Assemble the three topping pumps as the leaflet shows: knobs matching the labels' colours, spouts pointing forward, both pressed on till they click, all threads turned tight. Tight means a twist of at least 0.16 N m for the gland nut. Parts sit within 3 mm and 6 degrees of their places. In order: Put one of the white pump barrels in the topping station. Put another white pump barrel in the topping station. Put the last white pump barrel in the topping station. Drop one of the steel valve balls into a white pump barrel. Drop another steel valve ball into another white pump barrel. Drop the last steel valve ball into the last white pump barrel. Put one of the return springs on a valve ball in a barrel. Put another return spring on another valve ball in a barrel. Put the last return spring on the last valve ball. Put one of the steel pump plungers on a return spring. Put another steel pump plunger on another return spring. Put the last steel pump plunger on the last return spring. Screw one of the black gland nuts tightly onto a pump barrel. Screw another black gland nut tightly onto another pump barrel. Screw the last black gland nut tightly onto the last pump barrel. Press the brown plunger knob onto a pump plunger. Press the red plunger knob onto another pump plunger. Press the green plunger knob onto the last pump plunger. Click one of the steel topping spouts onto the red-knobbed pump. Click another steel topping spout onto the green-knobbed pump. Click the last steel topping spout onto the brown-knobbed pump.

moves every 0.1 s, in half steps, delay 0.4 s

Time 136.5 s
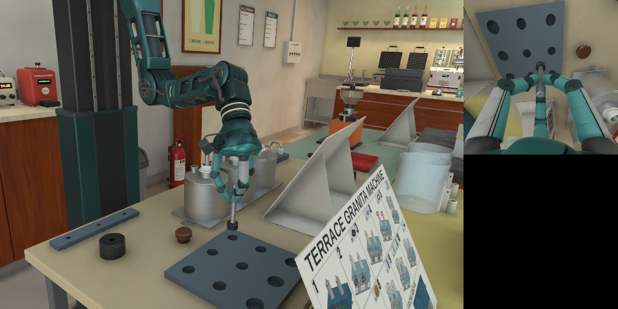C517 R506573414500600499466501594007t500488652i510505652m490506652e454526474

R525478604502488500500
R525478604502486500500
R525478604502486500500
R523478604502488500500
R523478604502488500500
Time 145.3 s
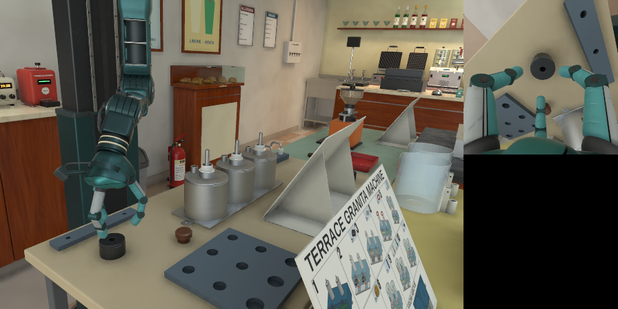C517 R440595412501600500520500598069t500457652i537522653m463521652e434531494

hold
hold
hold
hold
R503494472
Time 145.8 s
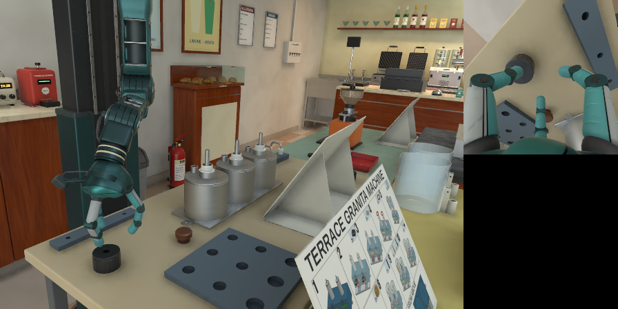C517 R439598411500600500522500598069t500457652i537522653m463521652e434531493

R505490446
R504496439
R504508450
R503508470
hold
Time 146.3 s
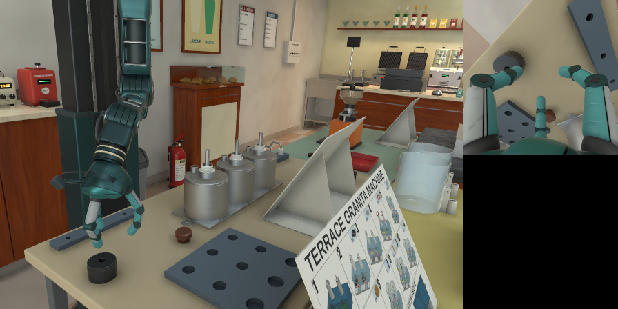C517 R440597407500600500522500598069t500457652i537522653m463521652e434531491

hold
hold
R501506480
R503514460
R504524466
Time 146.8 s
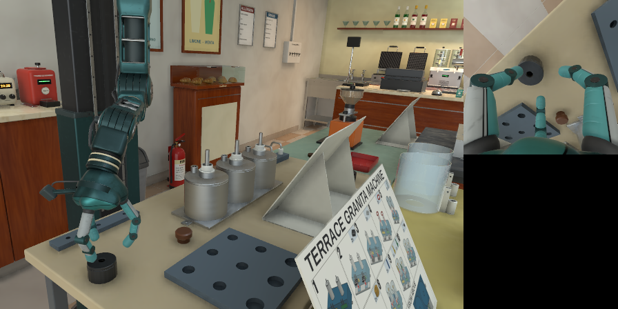C517 R440598399500600500522500598069t500457652i537522653m463521652e436530480

R501532488
R500528500
R499518504
R500508502
R500504500
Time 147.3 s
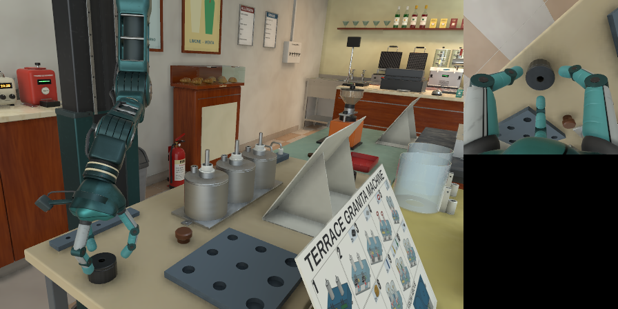C517 R441602393500600501522499598069t500457652i537522653m463521652e437529474

hold
hold
Rt500502500i497499500m502499500
Rt500504500i496497500m504498500
Rt500504500
